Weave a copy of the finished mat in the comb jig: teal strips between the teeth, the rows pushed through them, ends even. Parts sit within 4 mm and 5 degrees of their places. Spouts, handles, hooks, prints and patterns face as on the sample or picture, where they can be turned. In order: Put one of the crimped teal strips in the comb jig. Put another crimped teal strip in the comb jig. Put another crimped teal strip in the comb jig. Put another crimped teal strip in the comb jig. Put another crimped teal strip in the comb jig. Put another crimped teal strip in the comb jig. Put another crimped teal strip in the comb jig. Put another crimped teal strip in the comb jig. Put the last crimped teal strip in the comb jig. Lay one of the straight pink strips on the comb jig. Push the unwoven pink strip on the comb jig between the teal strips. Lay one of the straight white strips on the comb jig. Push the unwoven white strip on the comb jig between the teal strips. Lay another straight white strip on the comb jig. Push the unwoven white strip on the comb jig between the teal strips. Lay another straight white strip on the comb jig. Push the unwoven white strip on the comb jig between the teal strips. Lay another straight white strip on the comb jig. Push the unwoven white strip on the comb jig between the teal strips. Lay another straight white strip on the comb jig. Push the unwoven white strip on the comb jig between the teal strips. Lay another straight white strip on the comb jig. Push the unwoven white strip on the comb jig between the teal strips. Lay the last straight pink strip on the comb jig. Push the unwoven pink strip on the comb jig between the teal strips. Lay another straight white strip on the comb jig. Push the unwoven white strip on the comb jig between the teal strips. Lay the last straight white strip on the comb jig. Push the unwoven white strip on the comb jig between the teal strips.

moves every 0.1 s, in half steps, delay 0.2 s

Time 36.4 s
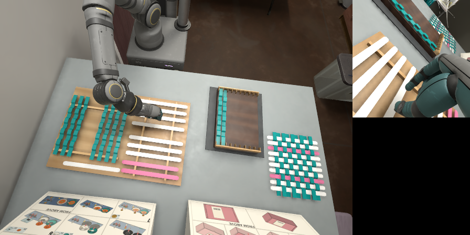C571 R482653304500600500599500486011t512522605i513556605m506536562e451584379

R323506480
R333512483
R353518486
R385524490
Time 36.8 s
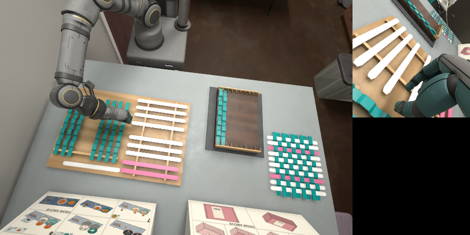C571 R458653301501600500599499486011t512522605i513556605m506536562e442592376

R421528493
R456526495
R480518497
hold
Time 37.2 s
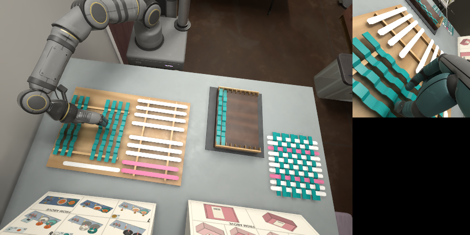C571 R434656298501600500599499486011t512522605i513556605m506536562e436604371

hold
hold
hold
hold
hold
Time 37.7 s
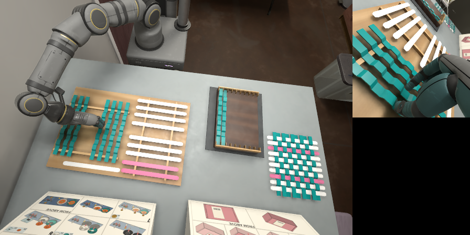C571 R432659298500600500599500486011t512522605i513556605m506536562e436606370

R502498500
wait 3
R498508500
R496516501500498500500
R496528501
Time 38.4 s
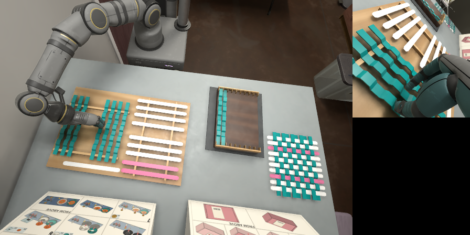C571 R432658298500600500599500486011t512522605i513556605m506536562e436606370

R496532501
R496532501
R498526500
R500516500
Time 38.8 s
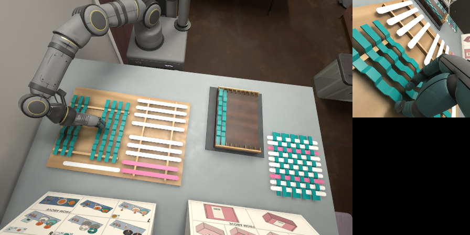C571 R431662298500600500599500487011t512522605i513556605m506536562e435607370

R500508500
hold
Rt500503500i500498500
Rt500505500i500496500
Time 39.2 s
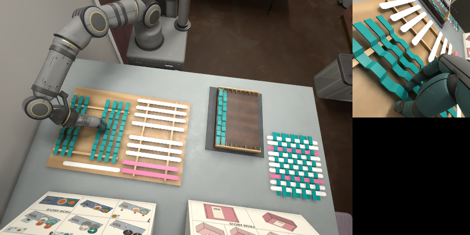C571 R431665298500600500599500487011t512522605i513556605m506536562e435608369

Rt500505500i500496500
Rt500505500i500495500
Rt500505500i500495500
Rt500502499i500498499
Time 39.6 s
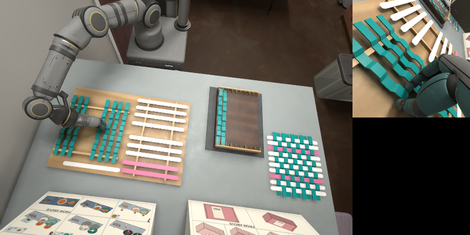C571 R431665298500600500599500487006t512526605i513553605m506536562e435608369

R500498500m500500499
R500494500
R500486500m500500498
R500474500
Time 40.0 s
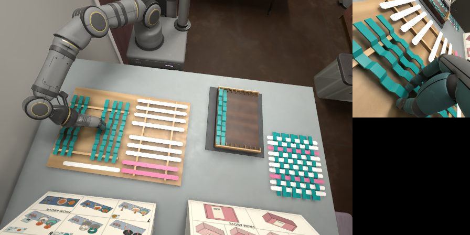C571 R431665298500600500599500487005t512527604i513552605m506537562e435608369

R500466500
R500464500
R500468500
hold
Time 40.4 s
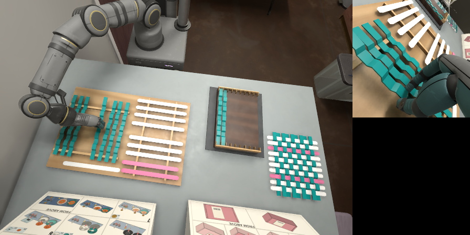C571 R431662298500600500599500487005t512527604i513552605m506537560e435607369

hold
hold
hold
R500498500
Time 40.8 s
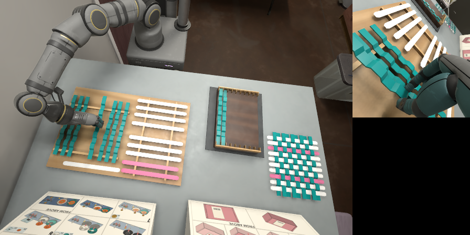C571 R431658298500600500599500487005t512527604i513552605m506537560e436607369

hold
R500496500
R504488501
R512476501
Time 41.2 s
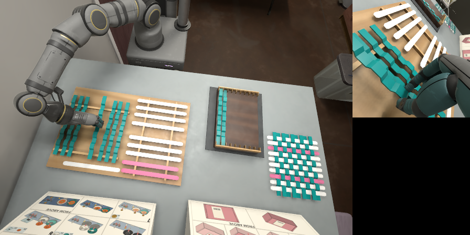C571 R431658298500600500599500487005t512527604i513552605m506537560e436607369

R540464504
R575456506
R617460511
R649470515
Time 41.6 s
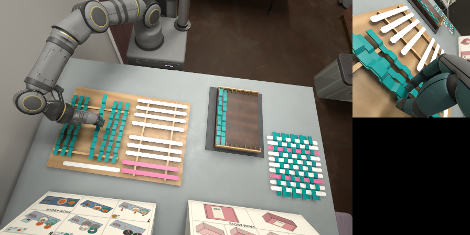C571 R434655298500600500599500487005t512527604i513552605m506537560e436605370

R669482518
R677492518
R679496518
R679498518e549458517
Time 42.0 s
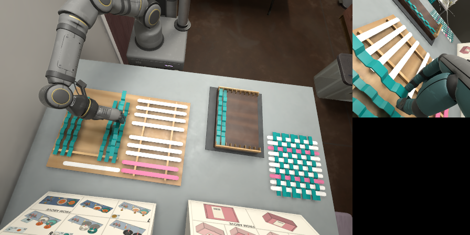C571 R456650300500600500599500487005t512527604i513552605m506537560e442592376

R679498518500502498500
R679498518
R679500516
R681500517
